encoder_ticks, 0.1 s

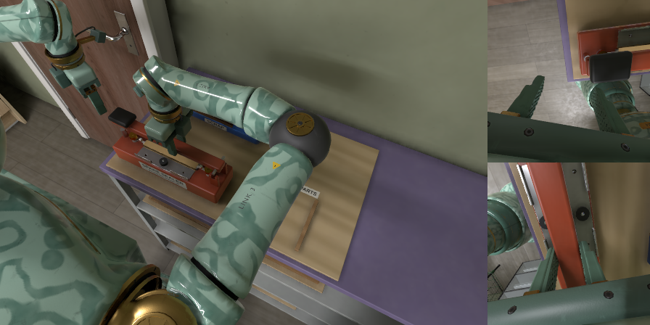R joints 106 13 -96 103 -113 99 -30, 409 8 141, 0 3 -100, 100 -1 0, 30. L joints 106 56 -84 123 142 -121 -91, 400 233 199, -1 0 -100, -35 -94 0, 66. Torso joints 316. Base. Camera 101 -322 739, 48 23 -85, 44 -90 1
3260,2197,950,3225,760,3172,1704,30,3250,2687,1088,3445,3665,669,1010,66,316,0,0,2048

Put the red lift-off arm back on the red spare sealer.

3256,2196,951,3224,759,3169,1707,0,3249,2688,1088,3445,3665,669,1010,66,316,0,0,2048
